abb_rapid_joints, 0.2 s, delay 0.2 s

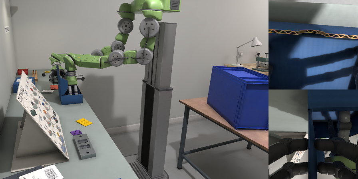R joints 16 18 35 39 106 -131 -139, 574 -121 103, 0 86 -52, -100 0 0, 4, tips 19 -11 129, 18 9 127, -18 13 126, -18 -13 127. L joints -32 6 63 21 35 -109 -21, 502 -60 14, 1 0 -100, -4 100 0, 126, tips 18 74 146, 18 -75 146, -18 -75 147, -18 74 147. Torso joints 827. Base. Camera 683 1349 505, -40 -87 -29, -92 40 5
T_ROB_R: MoveAbsJ [15.6,17.8,35.2,38.6,106.2,-131.3,-139.1], vmax, fine, tool0;
T_ROB_R: g_MoveTo 4.1;
T_ROB_R: Set_thumb [18.7,-11.1,128.5];
T_ROB_R: Set_index [18.4,9.0,127.5];
T_ROB_R: Set_middle [-18.4,12.6,126.3];
T_ROB_R: Set_ring [-18.4,-12.5,126.6];
T_ROB_L: MoveAbsJ [-31.5,6.3,63.2,20.6,34.9,-109.4,-20.9], vmax, fine, tool0;
T_ROB_L: g_MoveTo 126.1;
T_ROB_L: Set_thumb [18.4,74.1,146.2];
T_ROB_L: Set_index [18.4,-74.6,145.8];
T_ROB_L: Set_middle [-18.4,-74.9,146.6];
T_ROB_L: Set_ring [-18.4,74.0,146.6];
Set_torso [826.5];
Set_base [0.0,0.0,0.0];

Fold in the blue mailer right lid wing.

T_ROB_R: MoveAbsJ [15.7,19.5,33.8,37.5,105.7,-130.8,-140.0], vmax, fine, tool0;
T_ROB_R: g_MoveTo 0.0;
T_ROB_R: Set_thumb [18.7,0.6,120.1];
T_ROB_R: Set_index [18.4,-8.4,116.2];
T_ROB_R: Set_middle [-18.4,-3.2,117.1];
T_ROB_R: Set_ring [-18.4,2.7,117.8];
T_ROB_L: MoveAbsJ [-31.3,6.9,61.5,20.4,34.6,-108.0,-21.8], vmax, fine, tool0;
T_ROB_L: g_MoveTo 117.8;
T_ROB_L: Set_thumb [18.2,66.3,148.7];
T_ROB_L: Set_index [18.4,-71.5,147.8];
T_ROB_L: Set_middle [-18.4,-71.7,147.3];
T_ROB_L: Set_ring [-18.4,69.6,148.3];
